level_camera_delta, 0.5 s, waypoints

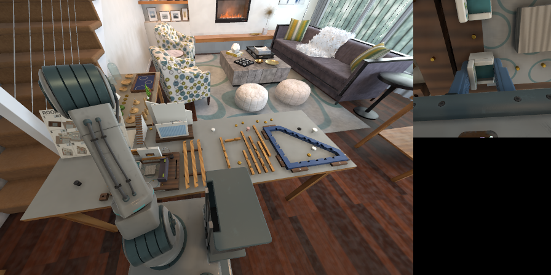R -389 690 319, 0 100 0, 99 0 11, 33. Base. Head -97 49. Camera 741, 0 75 66, 100 0 0

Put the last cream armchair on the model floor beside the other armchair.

R500504500500500500490 B500500500 E500500
